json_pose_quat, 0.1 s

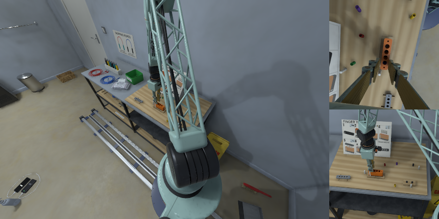R 549 -419 115, 0 -1 -100, 0 100 -1, 30. Base. Camera 28 148 860, 40 -52 -75, -80 -60 0
{"arm": {"position": [0.549, -0.419, 0.115], "rotation": [0.000, -0.002, 1.000, -0.003], "gripper": 0.030}, "base": [0.000, 0.000, 0.000]}

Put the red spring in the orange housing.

{"arm": {"position": [0.532, -0.441, 0.122], "rotation": [0.000, -0.001, 1.000, -0.001]}}
